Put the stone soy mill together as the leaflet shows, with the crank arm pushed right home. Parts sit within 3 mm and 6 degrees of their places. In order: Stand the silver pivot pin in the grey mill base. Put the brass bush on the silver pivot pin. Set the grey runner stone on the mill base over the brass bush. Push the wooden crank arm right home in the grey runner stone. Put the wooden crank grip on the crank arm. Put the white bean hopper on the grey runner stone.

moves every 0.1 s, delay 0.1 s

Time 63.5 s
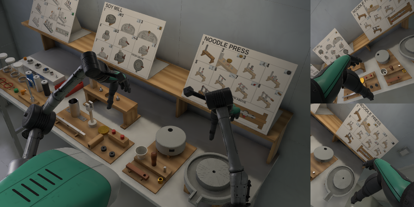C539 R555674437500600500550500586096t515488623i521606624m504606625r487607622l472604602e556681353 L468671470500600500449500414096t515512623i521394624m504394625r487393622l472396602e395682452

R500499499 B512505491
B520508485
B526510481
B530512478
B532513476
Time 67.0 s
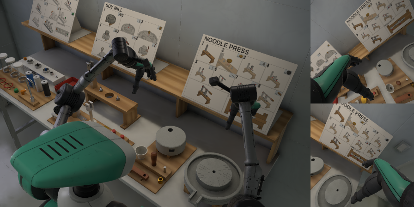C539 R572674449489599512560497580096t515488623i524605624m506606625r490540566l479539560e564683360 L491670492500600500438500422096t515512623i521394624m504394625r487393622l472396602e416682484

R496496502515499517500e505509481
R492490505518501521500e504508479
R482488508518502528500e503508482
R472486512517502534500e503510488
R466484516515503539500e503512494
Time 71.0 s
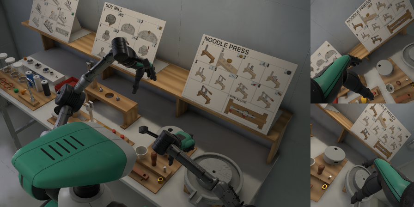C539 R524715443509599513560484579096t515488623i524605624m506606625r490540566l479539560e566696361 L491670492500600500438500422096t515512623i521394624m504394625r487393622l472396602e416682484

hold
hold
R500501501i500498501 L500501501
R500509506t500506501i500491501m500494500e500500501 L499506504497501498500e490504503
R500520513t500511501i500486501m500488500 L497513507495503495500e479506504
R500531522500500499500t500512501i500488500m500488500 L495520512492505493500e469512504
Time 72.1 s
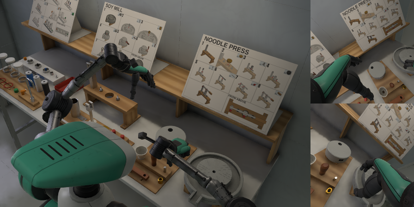C539 R522736455509599510561486578058t515510624i524581626m506584625r490540566l479539560e564703370 L489685499516597479428497430096t515512623i521394624m504394625r487393622l472396602e400694487

R483534518t500510500i500489500m500488500 L495529516487507489500
R483532516t500509500i500494500m500495500e489512521 L494529517488506489500
R485526513t500503500i500497500m500495500 L494530516488506490500
R489519510t500503500 L495530516488507490500
R493511505t500503499i499497499m500497499 L496529516488507490500
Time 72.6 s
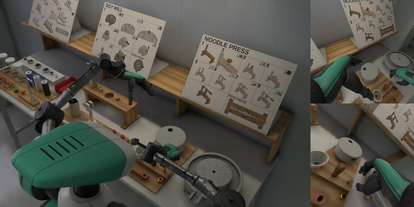C539 R514754464509599510561486578030t515524624i524568626m506570625r490540566l479539560e558711382 L486700507529585456419497441096t515512623i521394624m504394625r487393622l472396602e389708485

R498504502t501512497i499494498m500494498r500501498l500500498 L496528514489506490500
Rt500501500i500501500m501500500r500501500l501500500 L497522511491504492500
Rr500500501l500500501 L498516508494503495500
R500499499l500500501 L499508504497502498500
Ri500501500
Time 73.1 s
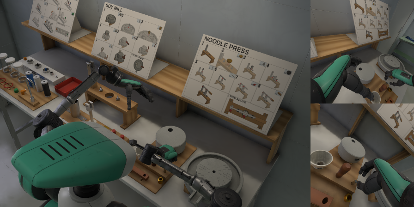C539 R512757465509599511561486578024t515528624i524567625m507567625r490541566l479539559e557712383 L485713513536570438414500450096t515512623i521394624m504394625r487393622l472396602e387717484

hold
hold
hold
R500507499
R499514499
R499517499
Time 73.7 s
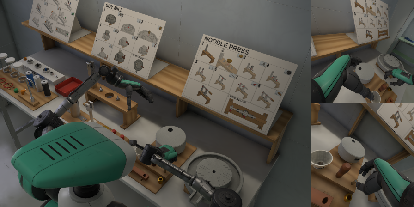C539 R512758465509599511561486578026t515526624i524568625m507567625r490540566l479539560e557713383 L485713514536570438413500450096t515512623i521394624m504394625r487393622l472396602e387717484

R500516499
R500514499
R500511499
R500506500
R500502500
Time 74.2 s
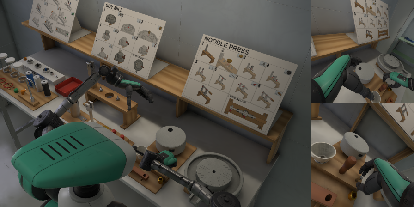C539 R512766465509599511561486578026t515526624i524568625m507567625r490540566l479539560e557717383 L485713514536570438413500450096t515512623i521394624m504394625r487393622l472396602e387717484

hold
hold
Rt500503500i500498500m500497500
Rt500505500i500496500m500495500
Ri500496500
Rt500504500i500495500m500495500
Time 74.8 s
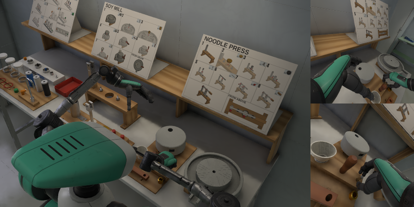C539 R512766465509599511561486578022t515529624i524566625m507565625r490540566l479539560e557717383 L485713514536570438413500450096t515512623i521394624m504394625r487393622l472396602e387717484

Rt500504500i500495500m500495500
Rt500504500i500495500m500495500
Rt500504500i500495500m500495500
Rt500504500i500495500m500495500
Rt500504500i500495500m500495500
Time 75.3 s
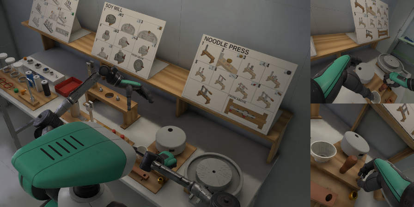C539 R512766465509599511561486578008t515535624i524558625m507557625r490540566l479539560e557717383 L485713514536570438413500450096t515512623i521394624m504394625r487393622l472396602e387717484

Rt500502499i500499499m499499499
Rt500506498i499498499m499498498r500500498l500500499
Rt501508497m499497498r500500497l501500497
Ri499496499r500500497
Rr500500497l501501497
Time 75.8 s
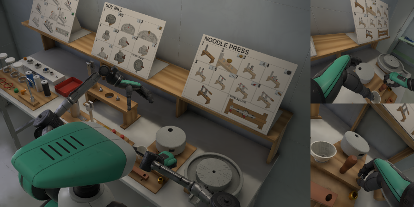C539 R512766465509599511561486578005t515537624i524557626m506555625r490540564l479539558e557717383 L485713514536570438413500450096t515512623i521394624m504394625r487393622l472396602e387717484

R500498500r500500497
R500491500t500504499i499497499m500498499r500500497l500500498e501493501
R500482500r500501498l500500498e501489501
R500475500l500501499e502488501
R500469499e501487501
